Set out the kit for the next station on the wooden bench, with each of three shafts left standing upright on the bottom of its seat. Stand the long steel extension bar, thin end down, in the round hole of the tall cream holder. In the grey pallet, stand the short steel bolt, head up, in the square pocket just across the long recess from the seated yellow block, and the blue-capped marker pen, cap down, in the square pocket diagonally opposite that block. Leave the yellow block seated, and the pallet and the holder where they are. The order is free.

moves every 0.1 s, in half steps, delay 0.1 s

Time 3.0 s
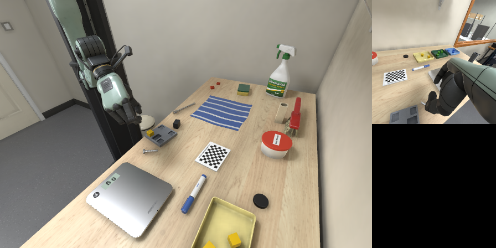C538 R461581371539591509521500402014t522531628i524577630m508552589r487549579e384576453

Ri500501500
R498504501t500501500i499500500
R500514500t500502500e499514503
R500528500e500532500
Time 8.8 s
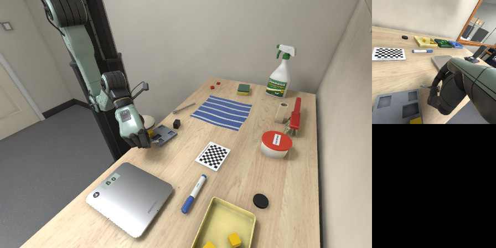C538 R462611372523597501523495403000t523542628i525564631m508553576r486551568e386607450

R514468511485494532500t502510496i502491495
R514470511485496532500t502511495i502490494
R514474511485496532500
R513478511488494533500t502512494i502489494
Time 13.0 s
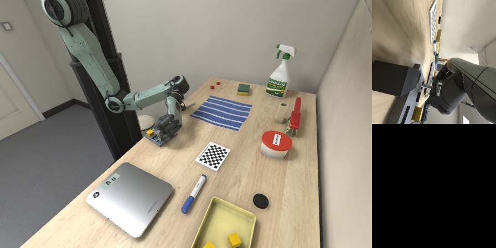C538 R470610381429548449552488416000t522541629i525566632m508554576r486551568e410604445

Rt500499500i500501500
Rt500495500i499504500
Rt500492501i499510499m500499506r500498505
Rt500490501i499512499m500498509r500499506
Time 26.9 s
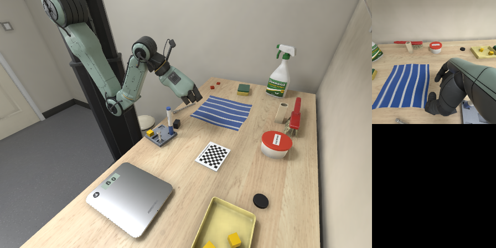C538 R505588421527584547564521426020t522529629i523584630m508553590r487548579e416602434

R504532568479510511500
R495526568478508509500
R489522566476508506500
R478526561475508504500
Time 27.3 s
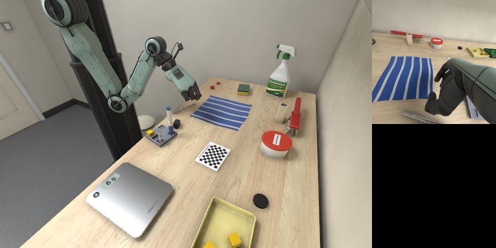C538 R505595436523592531557513419020t522529629i523584630m508553590r487548579e414603444

R463530555474508502500
R449538537478506500500
R443552511488502499500
R449554493
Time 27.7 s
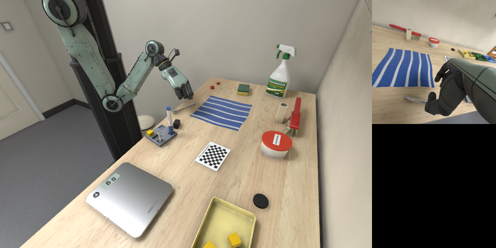C538 R496603445523597512553498415020t522529629i523584630m508553590r487548579e403606450

R462542488
R478526493
hold
R498502501
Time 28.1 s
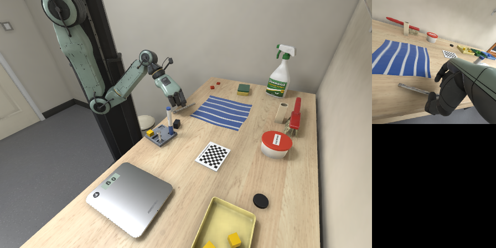C538 R489611443523596512553498415020t522529629i523584630m508553590r487548579e387607447

hold
hold
R500520500500502500500t500503500i500497500
R502538499t500501500i500499500
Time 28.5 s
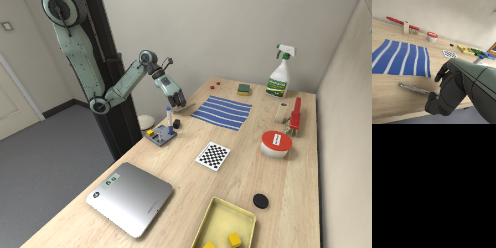C538 R489611443523596513553498415020t522529629i523584630m508553590r487548579e387607447

R500544500t500504499i500496499m500500498r500500499
R500542500t500501500i500498500m499500500r500500501
R500532500i500499500r500500501
R500522500t500503499i500496499m500500498r500500498
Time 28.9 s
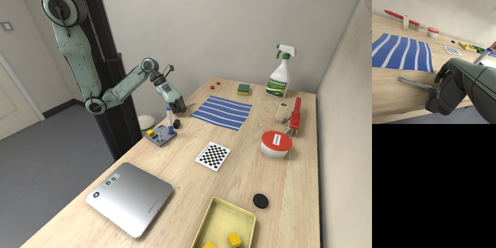C538 R489621443523597512552498415015t522532629i523580630m507553589r487548580e381606446

R500510500t500501500i500499500m500500501r500500499
R500504500t500501500i500498500m501500500
Rt501504499i501496499m500500498r500501498
Rt500500501i500501501m500500502r500500501
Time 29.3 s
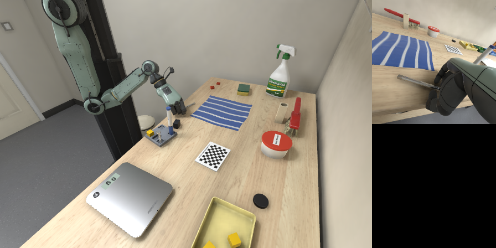C538 R489623443523596512552498415011t522534628i524577630m508552587r487549578e380606446

Rt500499501
Rm500500504
Rt500498500m500501503
Rm500501503
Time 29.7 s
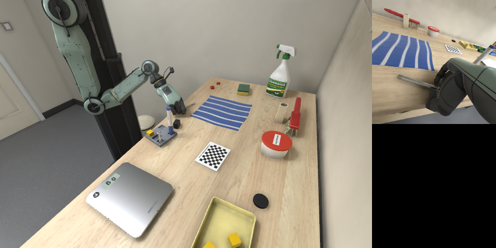C538 R489622443523596512552498415013t522534629i523580631m508552589r487548580e380606446

hold
R500506500m500500503
R500508500
hold
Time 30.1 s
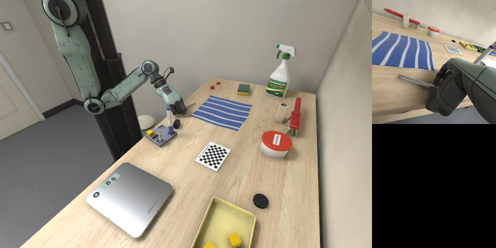C538 R489622443523596512552498415014t523533628i523580631m508552589r487548580e380606446

hold
R498512501t500502500i500497500m500500501
R498516501t500505500i501495500
Ri501495500
Ri500495500
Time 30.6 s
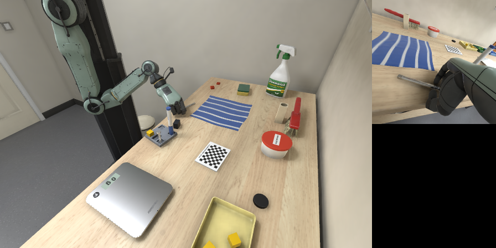C538 R489623443523596512552498415009t523535628i524576631m508552587r487548580e380606446

Ri500495500
Ri500495500
Rt499502501i501495500
Rt499503501i501495500
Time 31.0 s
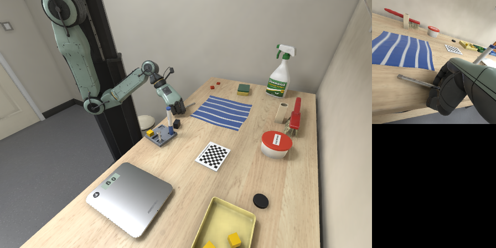C538 R489623443523596512552498415004t523538628i524570631m508552587r487548580e380606446

Rt499503501i500495500
Rt499504501i499500500
Rt499499500i500499499
Rt500503499i501496498m500501501r500500499
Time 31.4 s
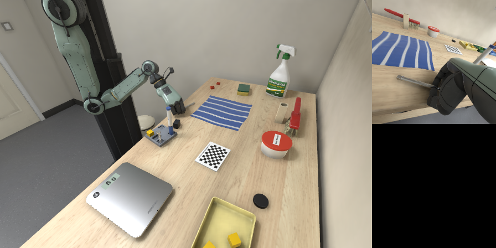C538 R489623443523596512552498415000t523540628i524567631m508552587r487548580e380606446

Rt500506498i502491496m500501497r500500496
Rt501509497i502490495m500500496
Rr500500496
Rt500510497i501491496m500500496r500500497
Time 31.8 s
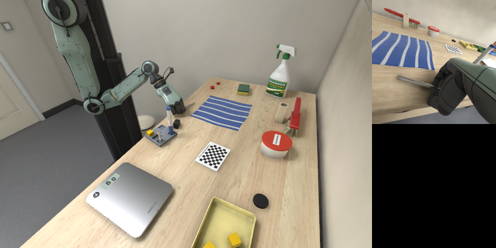C538 R489623443523596512552498415000t523541627i525565630m508553584r487548576e380606446

R501510497m500500496r500500497
R501496497m500500496r500501497
R504480498498500501500
R516462496494496501500t501508497i502492495m500501497r500501497
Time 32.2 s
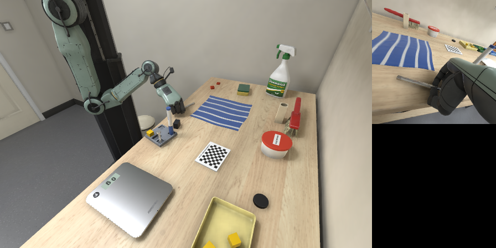C538 R489622443523597512552498415000t522541628i525565631m508552579r487549572e380606446

R533452494488492502500t501504498i501495497r500501497
R555454489479488507500m500501498r500501497
R574460487472482508500t501505498r500501498
R582462485470480507500t501507497i501493496r500502499
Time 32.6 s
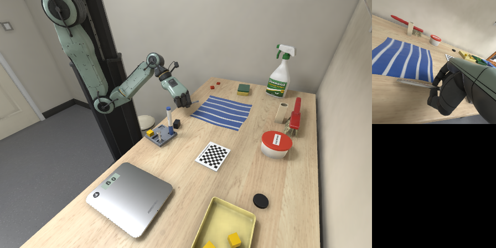C538 R498613441519598502559490420000t522541628i525565631m508554576r487550568e392607448

R582464485470480507500t501508497
R580462486470480507500i502492495
R579462484470480507500t501509496i502491494
R582464485469480505500
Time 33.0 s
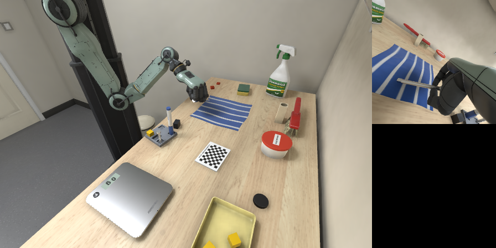C538 R516605436514597482571477433000t522541628i525565631m508554576r487552568e411604451

R582464485469480505500t502511496i502489495
R580464486469480505500
R578464485469480505500
R579466484469480505500
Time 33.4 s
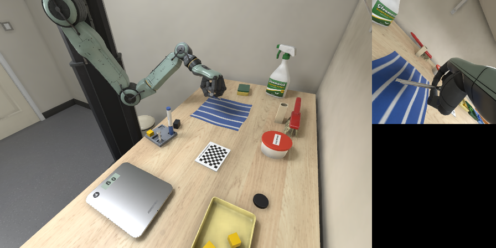C538 R534597432513591461581468451000t522541629i527565632m508554576r487552568e426599453

R579466484470480507500
R579466484470480507500
R579466484469478505500
R579466484469478505500
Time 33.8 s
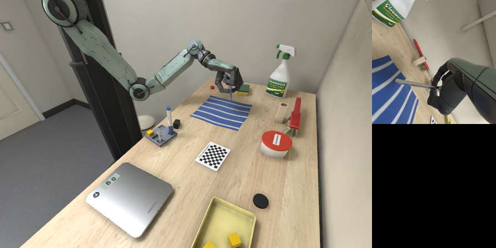C538 R554588427515579441590464475000t523541629i527565632m508554576r487552568e441592454

R579466484471478504500
R578466482471478504500
R577468483470478507500
R577468483470478507500
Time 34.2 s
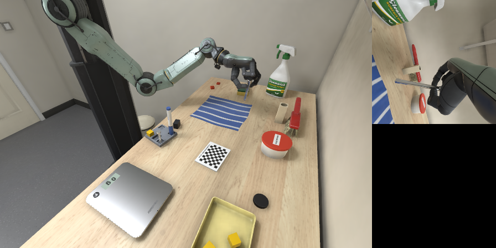C538 R569581423520567428594466495000t523541629i527565632m508554576r487552568e449586454

R578468482471478504500
R578468482471478504500
R578468482470478507500
R576468481470478507500
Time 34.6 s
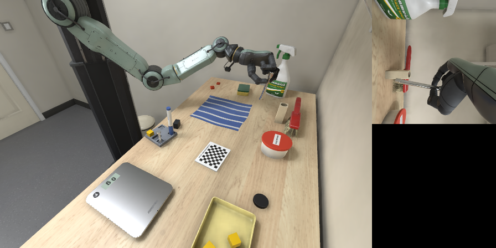C538 R587573418528550418595473516000t523541629i527565632m508554576r487552568e459578452

R576468481471478506500
R570478484473480505500
R560490485478482505500
R536514491488488502500
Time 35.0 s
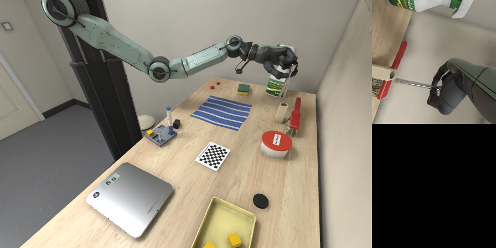C538 R604566414538534414593484534000t523542629i527565632m508554576r487552568e469567450

R512528498496494500500t503511495i500489493
R499524503
R498508501
hold
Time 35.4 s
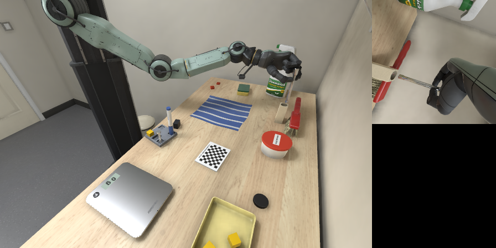C538 R607570414540530414591486538000t524541629i525565631m508554576r487552568e471565448

hold
hold
R498504501499498503500
R498508501499496507500
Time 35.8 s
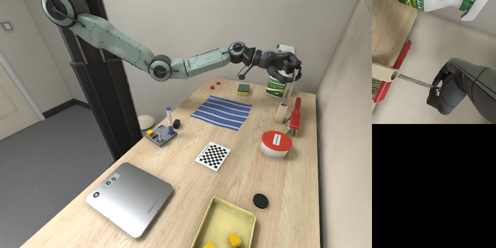C538 R607570413541530414591486538000t524541629i525565631m508554576r487552568e471565448

R500510500501498506500
R500508500
R500510500
R500512500
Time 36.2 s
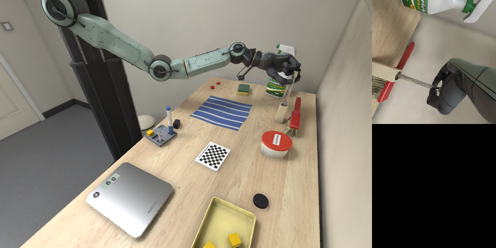C538 R607573413541532414591489539000t524541629i525565631m508554576r487552568e471565448

R499510498
R497510499
R498510501
R500508500
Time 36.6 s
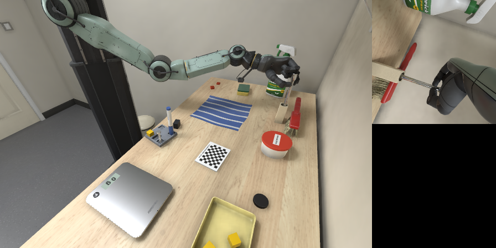C538 R607575413541532414591489539000t524541629i525565631m508554576r487552568e471565448

R500502500
hold
hold
R500520500
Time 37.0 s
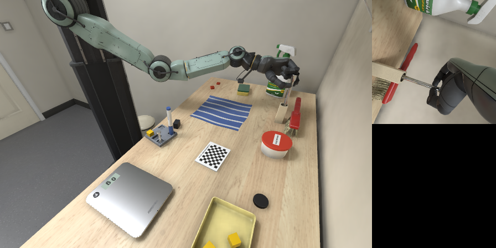C538 R607576413541532414591489539000t524541629i525565631m508554576r487552568e471566448

R500542500
R500554500
R500554500
R498552501
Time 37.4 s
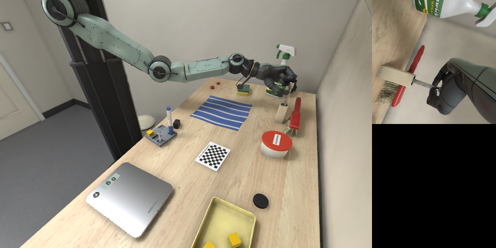C538 R607587413541532414591489539000t524541629i525565631m508554576r487552568e470566448

R498542501
R500530500
R500518500
R500508500
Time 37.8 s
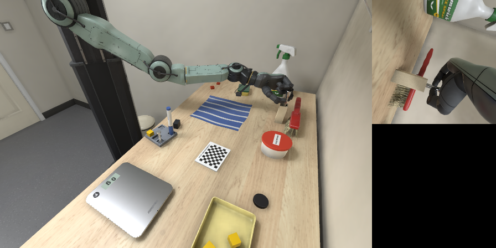C538 R607594413541532414591489540000t524541629i525565631m508554576r487552568e470566448

R498504501501500502500
hold
hold
Rt501508496i502492495
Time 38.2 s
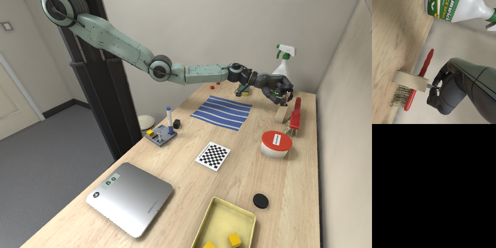C538 R607594414541532415591489540000t524541629i525565632m508554576r487552568e471565448

R499502498t500503499i500497499
Rt500499500i499500500
hold
R500500500t500499500i500500499
Rt501499500i500501499
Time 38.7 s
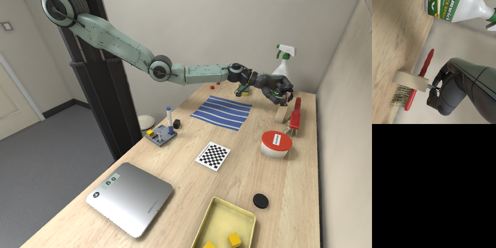C538 R607594413541532415591490540001t523540629i524566632m508554576r487552568e471565448

Rt501497500i500503499
Rt500493500i499509499m500499504r500498503
Rt499491501i499512499m500499508r500497507
Rt499492500i499510500m500498509r500497508
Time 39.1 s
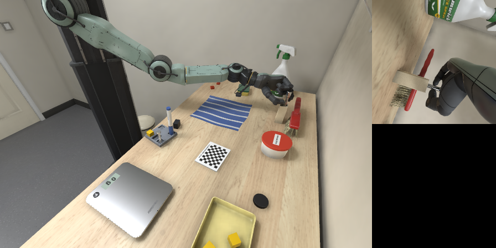C538 R607594414541532415591490540009t524534629i524573631m508553578r487551570e471565448

Rt499497500m499500507r500499507
Rt499500500m499500505r500500505
Rt500502500r500500503
Rt500502500m500500502
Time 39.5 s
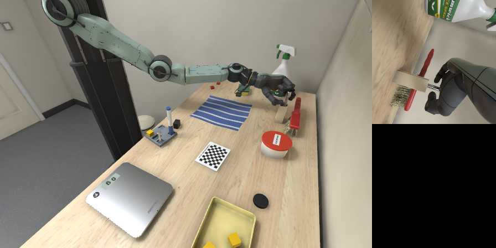C538 R607594414541532415591490540017t522530629i523580631m508552588r487549578e471565448

hold
hold
Rr500500501
hold
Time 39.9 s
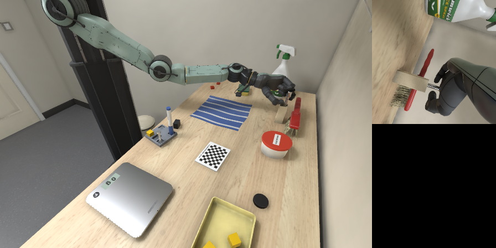C538 R607594414541532415591490540015t523531629i523580631m508552589r487549579e471565448

R496498505t499497500i499503500
R490494516t500494499i499507499
R485486532t500493500i499508499
R480478544503498501500t500495500
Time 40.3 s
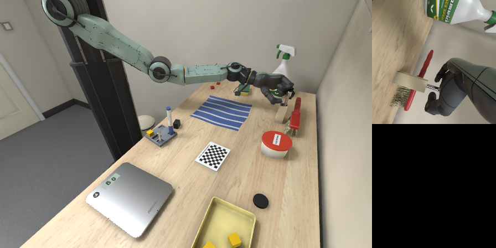C538 R606593416541532415591490540022t522528629i522585630m508552589r487549580e470567449

R478472541511498503500
R483466529519496506500
R488462520522492509500
R489460517526492511500
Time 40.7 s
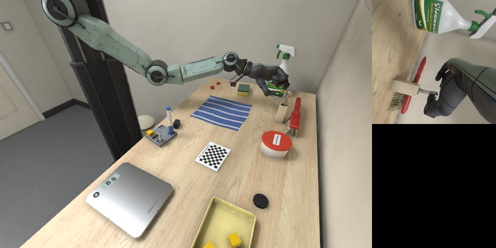C538 R602587424542542420590489541027t522524629i522589630m508552589r487549580e466572451

R490458519531492511500
R490456519531490511500
R490456516531490511500
R490456516532492510500
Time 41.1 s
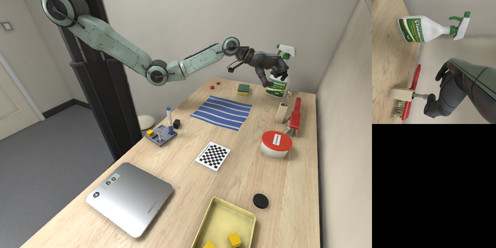C538 R599578430543563436588486546027t522524629i522589630m508552589r487549580e467570448

R490456516531492511500
R491460514529490512500
R493464513525492510500
R494474510520496508500
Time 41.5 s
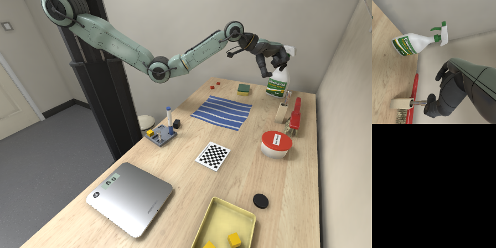C538 R597570434542578453586483548027t522524629i522589630m508552589r487549580e471565445

R496482505514498506500
R498490501508498503500
hold
hold
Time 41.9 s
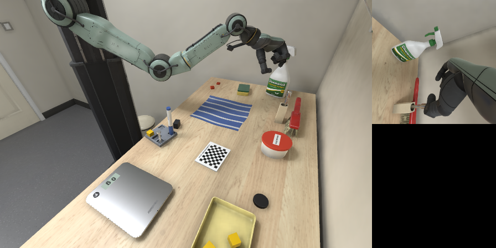C538 R596568435541582459586482548027t522524629i522589630m508552589r487549580e472563443

hold
hold
hold
hold
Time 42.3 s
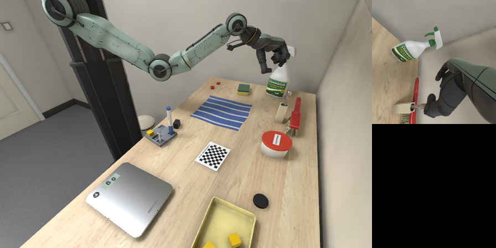C538 R596568435541582459586482548027t522524629i522589630m508552589r487549580e472563443

hold
hold
hold
hold
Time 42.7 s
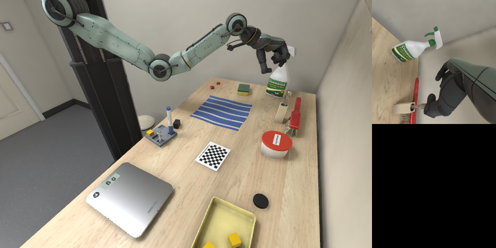C538 R596568435541582459586482548027t522524629i522589630m508552589r487549580e472563443

done
